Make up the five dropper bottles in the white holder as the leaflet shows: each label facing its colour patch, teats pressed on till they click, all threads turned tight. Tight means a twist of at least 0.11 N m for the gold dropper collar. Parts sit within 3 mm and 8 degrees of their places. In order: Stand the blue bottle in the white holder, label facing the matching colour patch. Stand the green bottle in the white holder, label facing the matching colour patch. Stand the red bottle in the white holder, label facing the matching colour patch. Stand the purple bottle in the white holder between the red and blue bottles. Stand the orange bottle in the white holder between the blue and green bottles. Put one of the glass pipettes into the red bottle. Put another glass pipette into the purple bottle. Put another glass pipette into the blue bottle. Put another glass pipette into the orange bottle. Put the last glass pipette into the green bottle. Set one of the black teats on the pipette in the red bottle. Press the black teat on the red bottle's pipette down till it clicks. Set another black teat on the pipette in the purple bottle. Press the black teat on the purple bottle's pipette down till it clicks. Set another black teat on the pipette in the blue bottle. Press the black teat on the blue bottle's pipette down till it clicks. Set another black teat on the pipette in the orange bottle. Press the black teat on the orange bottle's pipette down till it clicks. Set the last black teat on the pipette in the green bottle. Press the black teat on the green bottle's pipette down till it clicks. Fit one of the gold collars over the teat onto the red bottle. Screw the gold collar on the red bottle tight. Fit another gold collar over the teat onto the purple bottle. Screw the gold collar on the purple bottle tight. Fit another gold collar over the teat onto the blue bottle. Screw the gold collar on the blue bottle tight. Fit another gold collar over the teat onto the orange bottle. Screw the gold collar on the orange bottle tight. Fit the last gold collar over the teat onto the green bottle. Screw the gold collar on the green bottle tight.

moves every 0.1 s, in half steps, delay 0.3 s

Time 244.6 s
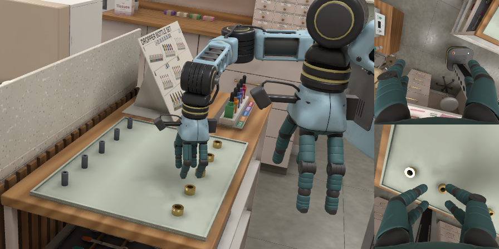C522 R514628493501600501474500596032t519476631i519524631m481524631r481476631e542567563 L550573395500600500493500600112t519566631i519434631m481434631r481566631e615552374

R495528470
R498512491498498504500
hold
hold
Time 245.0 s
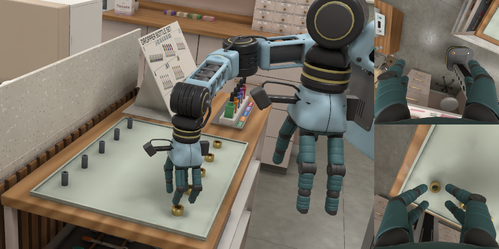C522 R512635480501600500468500595032t519476631i519524631m481524631r481476631e544570549 L550573395500600500493500600112t519566631i519434631m481434631r481566631e615552374

hold
R501528502
R501552502
R503550503
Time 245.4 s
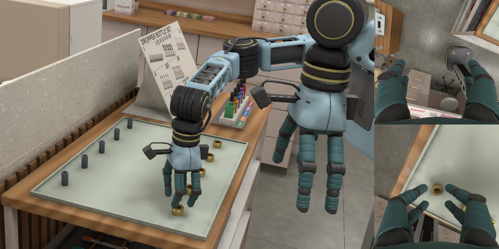C522 R511636480500600500468500595032t519476631i519524631m481524631r481476631e544570549 L550573395500600500493500600112t519566631i519434631m481434631r481566631e615552374

R501530502
hold
hold
R503500503
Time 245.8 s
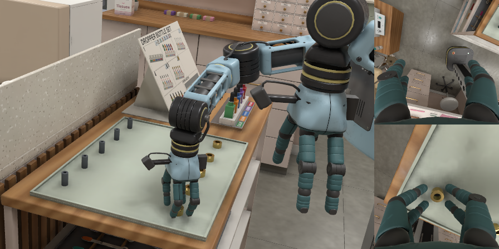C522 R511643480500600500468500595032t519476631i519524631m481524631r481476631e545573548 L550573395500600500493500600112t519566631i519434631m481434631r481566631e615552374

hold
Rt500518500i500490501m500492502r500510501
Rt500520498i500487498m500488499r500512499
Ri500487498m500487499r500513499
Ri500485497m500485497r500514497
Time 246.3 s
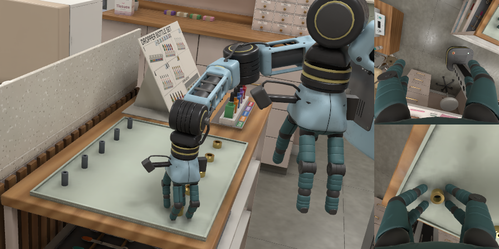C522 R511643480500600500468500595028t519479631i519522631m481524631r481477631e545574548 L550573395500600500493500600112t519566631i519434631m481434631r481566631e615552374

Rm500488497r500511497
Ri500493498m500488496r500508498
Rm500486494r500509497
Rm500485494r500511496
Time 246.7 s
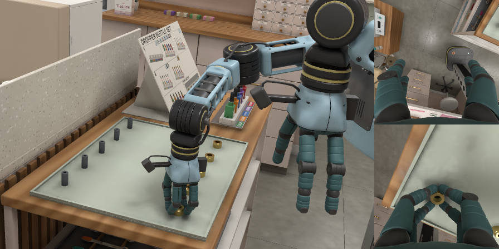C522 R511643480500600500468500595000t519494630i519508630m481509630r481492629e545574548 L550573395500600500493500600112t519566631i519434631m481434631r481566631e615552374

Rm500488495
Rt500503499m500495497r500507497
Rt499504499m500497498r500505498
Rt499506498m500498498
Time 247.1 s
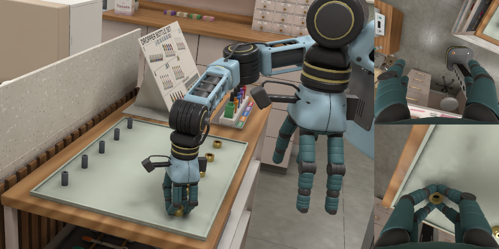C522 R511643480500600500468500595000t519494630i519507630m481505629r481493630e545574548 L550573395500600500493500600112t519566631i519434631m481434631r481566631e615552374

Rt499503499r500504498
Rt500502499i500495498m500494497
Rt500501500m500491496
Rt500501499m500488494
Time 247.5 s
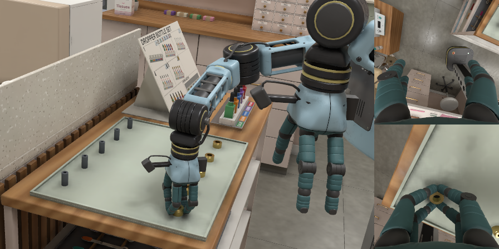C522 R511643480500600500468500595000t519495630i519508630m481507629r481493630e545574548 L550573395500600500493500600112t519566631i519434631m481434631r481566631e615552374

Rm500486493
R503498503t499502499m500484492
Rt499504498m500484491
Rt498506498m500493496
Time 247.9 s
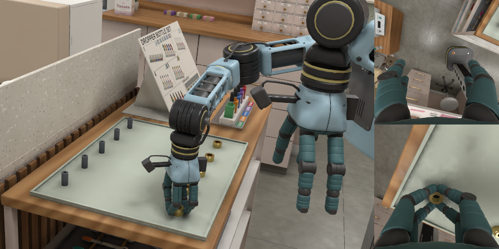C522 R511643480500600500468500595000t519494630i519508630m481504628r481492630e545574548 L550573395500600500493500600112t519566631i519434631m481434631r481566631e615552374

Rt498508497m500499499
Rt499504498m500502500
Rt500502499m500503500
R503494503m500502500
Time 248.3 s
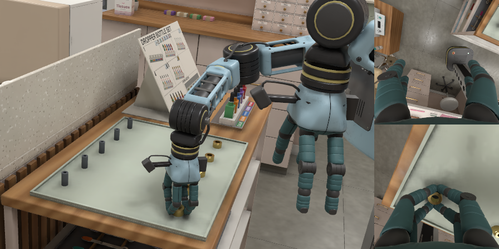C522 R511643480500600500468500595000t518495630i519508630m481502627r481490631e544574548 L550573395500600500493500600112t519566631i519434631m481434631r481566631e615552374

R503470503t500503499m500499500
R503446503m500497500
R503450503t500504498m500494499
R503468503t499505498m500492498
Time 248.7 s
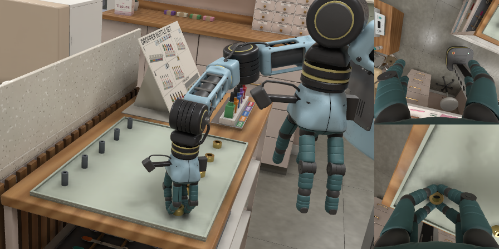C522 R511642480500600500468500595000t519495630i519508630m481506628r481492630e544573548 L550573395500600500493500600112t519566631i519434631m481434631r481566631e615552374

Rt499502499m500491497
Rt500501500m500490496
Rm500490495
Rt499502499m500491494
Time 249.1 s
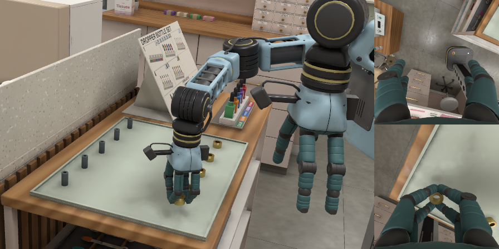C522 R511636480500600500468500595000t519496629i519508630m481503629r481491630e544570549 L550573395500600500493500600112t519566631i519434631m481434631r481566631e615552374

Rt499503498m500497498
Rt498505497m500500499
Rt498506497
R502498506t498506497m500500499
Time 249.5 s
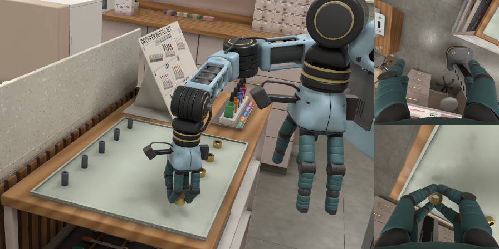C522 R511636480500600500468500595000t519495630i519508630m481502628r481490631e544570549 L550573395500600500493500600112t519566631i519434631m481434631r481566631e615552374

R511492533t499507497m500498498
R520484568m500496497
R529476603m500494497
R537472627t500506498m500491496
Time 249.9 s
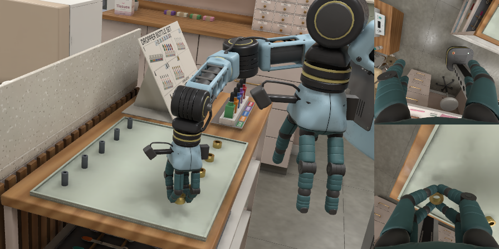C522 R512635481500600500468500595000t518496629i519508630m481505628r481492630e543570551 L550573395500600500493500600112t519566631i519434631m481434631r481566631e615552374

R540468640t501506498m500489496
R542466644
R542466644t500499500m500499500
R542466644
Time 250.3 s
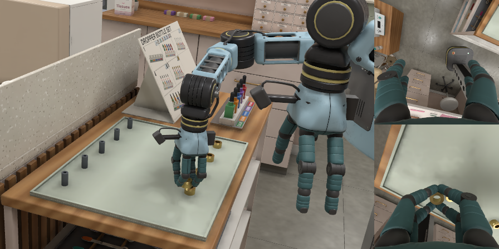C522 R516631499499600499468500595000t519497629i519509630m481504628r481492630e543568571 L550573395500600500493500600112t519566631i519434631m481434631r481566631e615552374

R543466646
R543466646m500498499
R543466646t499502499m500496498
R541466647t499504498m500494497
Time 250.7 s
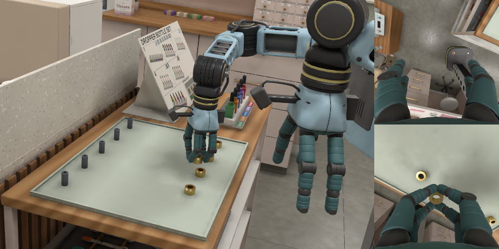C522 R523626522499600499468500595000t519495630i519508630m481505629r481492630e551565594 L550573395500600500493500600112t519566631i519434631m481434631r481566631e615552374

R541466647t498505498m500492496
R540466646t498506497m500491495
R542466644t498507497m500490495
R542466644t499507497m500490495
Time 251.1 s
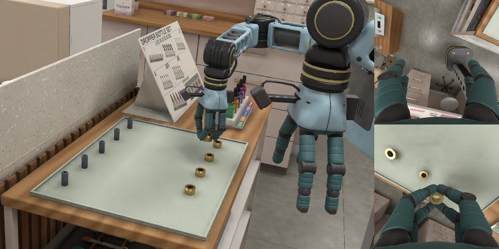C522 R528621542499600499468501595000t519495630i519508630m481504628r481492630e562563608 L550573395500600500493500600112t519566631i519434631m481434631r481566631e615552374

R543466646502498499500
R543468646
R543468646
R543470646e622498518
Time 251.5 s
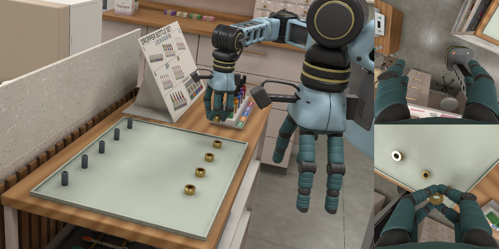C522 R536615568499600499468501595000t518496629i519509630m481503628r481491630e588560625 L550573395500600500493500600112t519566631i519434631m481434631r481566631e615552374

R541474647e613502507
R541480647e602506501
R543486649e593506493
R543492649e581504490
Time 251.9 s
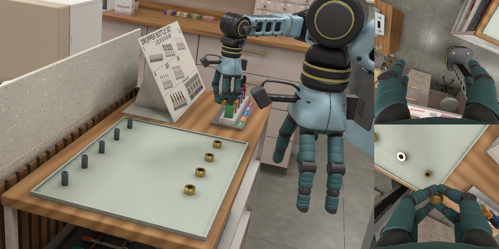C522 R542611591499600499467501594000t518497629i519509630m481503628r481491630e610559628 L550573395500600500493500600112t519566631i519434631m481434631r481566631e615552374

R544494647e569506485
R543496649e555502489
R544498650e543506489
R544498650
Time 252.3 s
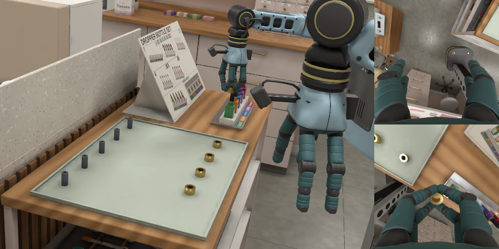C522 R547609612499600499467501594000t518497629i519509630m481503628r481491630e621560627 L550573395500600500493500600112t519566631i519434631m481434631r481566631e615552374

R544498650
R545498649
R545496649
R543496649e484498506
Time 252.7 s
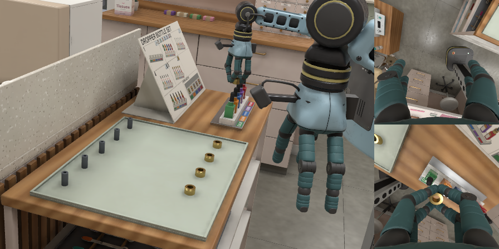C522 R555609638499600498467501594000t518497629i519509630m481503628r481491630e630560626 L550573395500600500493500600112t519566631i519434631m481434631r481566631e615552374

R543496649504500499500e471498509
R543500646e460498512
R539514633e454498511
R534528611e453500510
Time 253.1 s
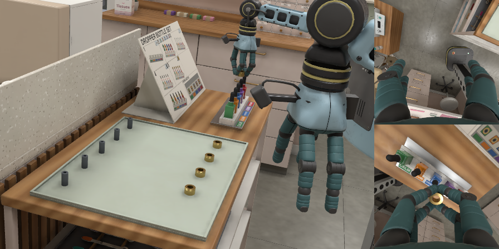C522 R561608662500600498467502594000t518497629i519509630m481503628r481491630e628560626 L550573395500600500493500600112t519566631i519434631m481434631r481566631e615552374

R525528577e463500506
Re480500504
hold
hold
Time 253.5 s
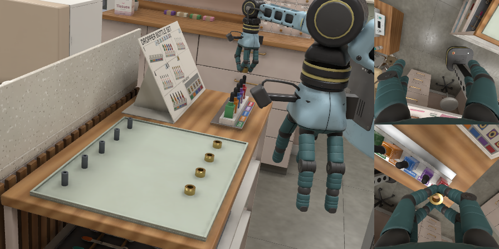C522 R567612681500600498467502594000t518497629i519509630m481503628r481491630e621559628 L550573395500600500493500600112t519566631i519434631m481434631r481566631e615552374

hold
hold
hold
hold
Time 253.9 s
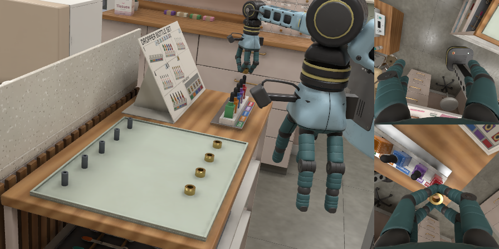C522 R567613683500600500467500594000t518497629i519509630m481503628r481491630e620559628 L550573395500600500493500600112t519566631i519434631m481434631r481566631e615552374

R502500496
hold
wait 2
R502498499
hold
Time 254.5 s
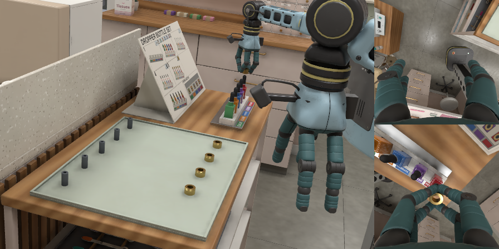C522 R567613683500600500467500594000t518497629i519509630m481503628r481491630e620559628 L550573395500600500493500600112t519566631i519434631m481434631r481566631e615552374

hold
R502510499500490500500
R503524497500480500500
R503538497500470500500
R502544499500466500500
R502548499500464500500
R503546500500466500500
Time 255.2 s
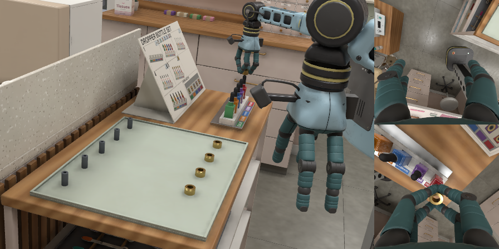C522 R567615683500600500461500592000t518497629i519509630m481503628r481491630e620560628 L550573395500600500493500600112t519566631i519434631m481434631r481566631e615552374

R503534500498474501500
hold
hold
hold
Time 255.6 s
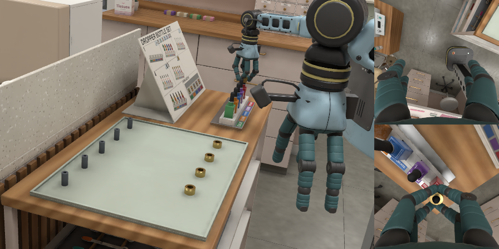C522 R567622683501600500446500584000t518497629i519509630m481503628r481491630e619560628 L550573395500600500493500600112t519566631i519434631m481434631r481566631e615552374

hold
hold
R502502499502546499500
R502502499502594499500e504506499 Le500498500
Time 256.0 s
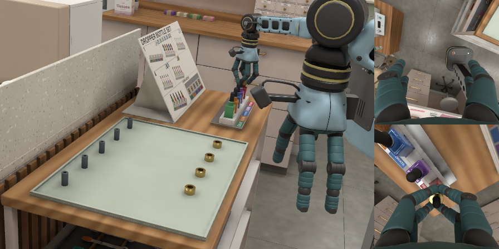C522 R567624683500600499440501580000t518497629i519509630m481503628r481491630e619560628 L550573395500600500493500600112t519566631i519434631m481434631r481566631e615552374

R502502499502630499500
R503502500501644502500
R503502500501650502500
R503502500500652500500
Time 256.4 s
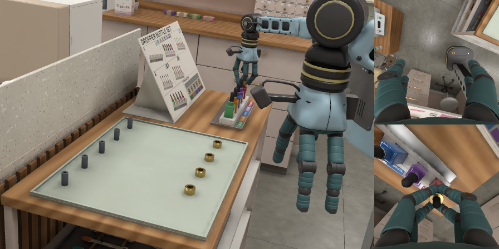C522 R567624683500600500475500597000t518497629i519509630m481503628r481491630e619561628 L550573395500600500493500600112t519566631i519434631m481434631r481566631e615551374

R502502499500652500500e499500498
R502502499500652500500
R502502499500652500500
R503502500500652500500e499502498
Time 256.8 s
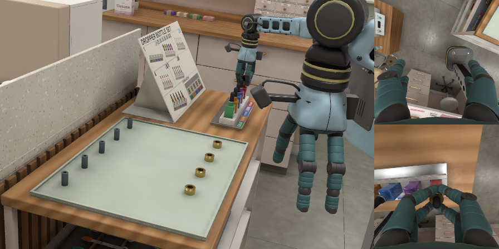C522 R567624683500600500545500589000t518497629i519509630m481503628r481491630e619560628 L550573395500600500493500600112t519566631i519434631m481434631r481566631e615551374

R503502500500652500500
R503502500500652500500
R503502500500652500500e499502498
R503502500499652498500
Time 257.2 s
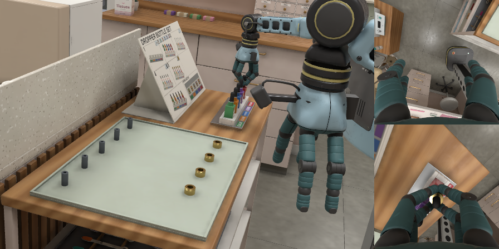C522 R567624683499600500599501517000t518497629i519509630m481503628r481491630e620560628 L550573395500600500493500600112t519566631i519434631m481434631r481566631e615551374

R503502500499652498500
R503502500500652500500e497500500
R503502500500652500500
R503502500500652500500
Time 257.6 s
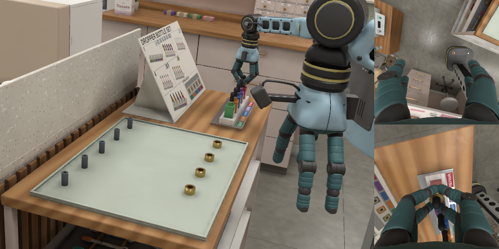C522 R567624683500600500585500447000t518497629i519509630m481503628r481491630e620560628 L550573395500600500493500600112t519566631i519434631m481434631r481566631e615551374

R503502500500652500500e497500500
R503502500500654500500
R503500500500654500500
R503500500500652500500e498504501 Le500498500
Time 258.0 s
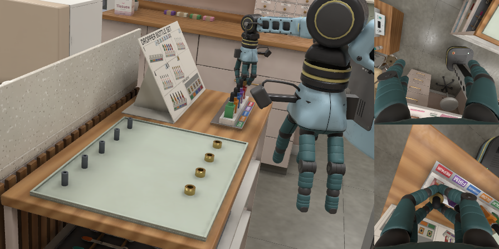C522 R567625683500600500507500400000t518497629i519509630m481503628r481491630e619559628 L550573395500600500493500600112t519566631i519434631m481434631r481566631e615551374

R503502500500652500500
R503502500498652501500
R503500500500652500500
R503500500500652500500e501500502
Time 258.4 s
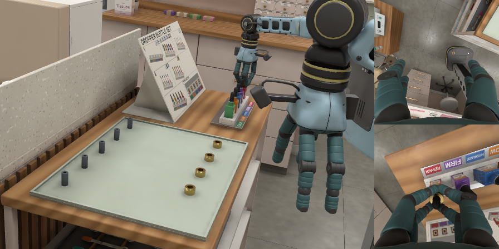C522 R567625683500600500438501422000t518497629i519509630m481503628r481491630e619559628 L550573395500600500493500600112t519566631i519434631m481434631r481566631e615551374

R503500500500652500500
R503502500501644502500
R503500500501604502500
hold
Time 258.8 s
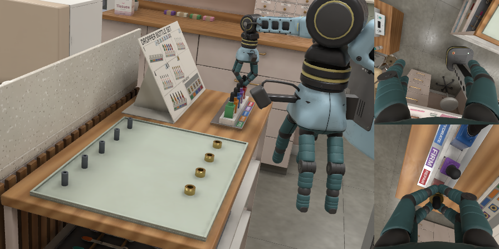C522 R567625683501600500400501505000t518497629i519509630m481503628r481491630e619559628 L550573395500600500493500600112t519566631i519434631m481434631r481566631e615551374

R503500500500524500500
hold
hold
hold
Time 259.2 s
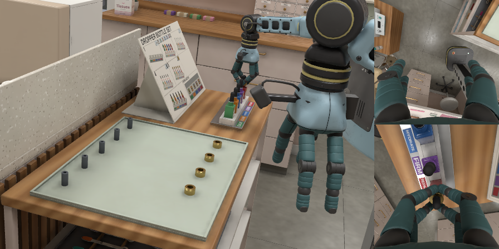C522 R567625683500600500412500548000t518497629i519509630m481503628r481491630e619559628 L550573395500600500493500600112t519566631i519434631m481434631r481566631e615551374

hold
Rt500485502i500506501m500515504r500494501
Rt500480502m500516504
Rt500480502m500517505
Rt500486501i500505501m500516503
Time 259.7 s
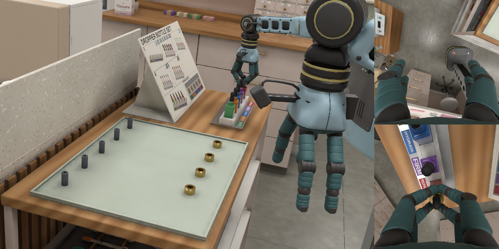C522 R567625683500600500413500549000t518496629i519509630m481504628r481490630e619559628 L550573395500600500493500600112t519566631i519434631m481434631r481566631e615551374

Rt500501500i500502500m500504500
Rt500507500m500497499
Rt500509500
Rm500495499
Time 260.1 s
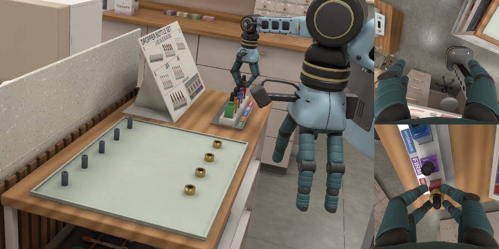C522 R567625683500600500413500549024t518476631i519515631m481522633r481485631e619559628 L550573395500600500493500600112t519566631i519434631m481434631r481566631e615551374

hold
hold
hold
R502496499500454500500
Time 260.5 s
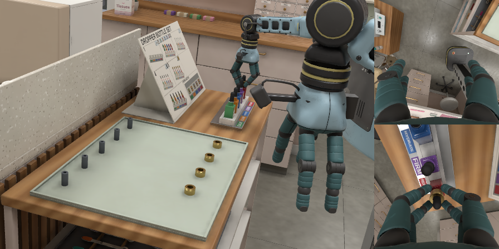C522 R567625683500600500413500548015t518484631i519515631m481516631r481485631e619559628 L550573395500600500493500600112t519566631i519434631m481434631r481566631e615551374

R502492499500408500500e503506500 Le502500499
R502492499500372500500e503506500
R502494499500358500500e503504500
R503498500500352500500
R502498499500350500500
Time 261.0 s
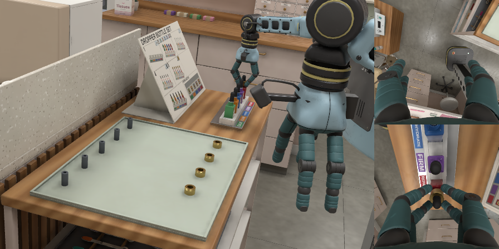C522 R567624683500600500401500512015t518485631i519515631m481516631r481485631e619560628 L550573395500600500493500600112t519566631i519434631m481434631r481566631e615551374

R502498499500350500500
R502498499500350500500e500504500 Le500498500
R503498497500350500500
R503498497500350500500
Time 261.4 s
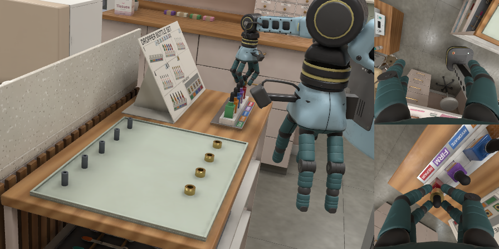C522 R567624683500600500424500435015t518485631i519516631m481516631r481485631e619559628 L550573395500600500493500600112t519566631i519434631m481434631r481566631e615551374

R503500500500350500500
R503500500500350500500e499502498
R502498499500350500500
R502498499500350500500
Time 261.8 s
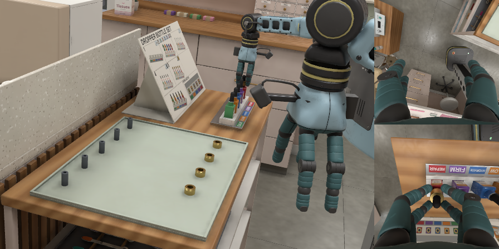C522 R567624683500600500487500401015t518485631i519516631m481516631r481485631e620560628 L550573395500600500493500600112t519566631i519434631m481434631r481566631e615551374

R502498499500350500500e502504499 Le500498500
R502498499500350500500
R502498499500350500500
R502498499500350500500
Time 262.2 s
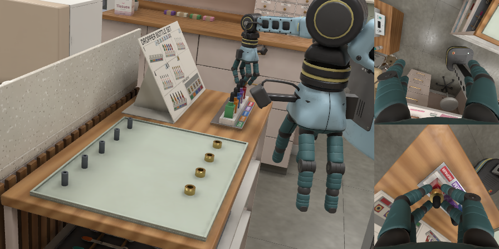C522 R567624683500600500572500431015t518485631i519516631m481516631r481485631e619560628 L550573395500600500493500600112t519566631i519434631m481434631r481566631e615551374

R502498499501352502500e502502499
R502498499501352502500
R504498499500350500500
R504498499500350500500e499504498
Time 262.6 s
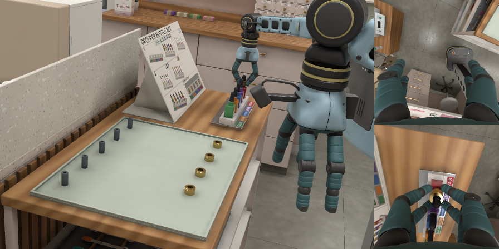C522 R567624683500600500600500507015t518485631i519516631m481516631r481485631e619560628 L550573395500600500493500600112t519566631i519434631m481434631r481566631e615551374

R503500500500350500500
R502500499498350501500
R502500499498350501500
R502498499500350500500e500504497
